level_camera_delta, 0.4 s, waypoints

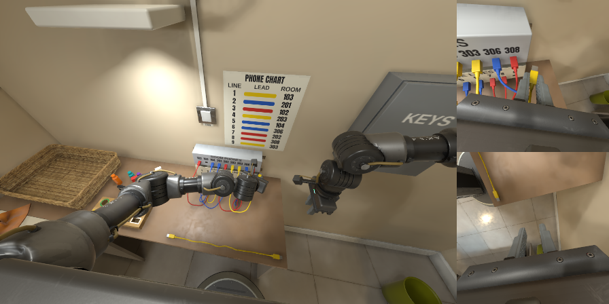R 302 546 247, 0 100 0, 17 0 99, 26. L 144 603 419, 41 64 65, 85 0 -53, 14. Base. Camera 1572, 0 72 70, 100 0 0

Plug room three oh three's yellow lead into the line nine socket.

R500500500 L498575510499468500486 B500500500
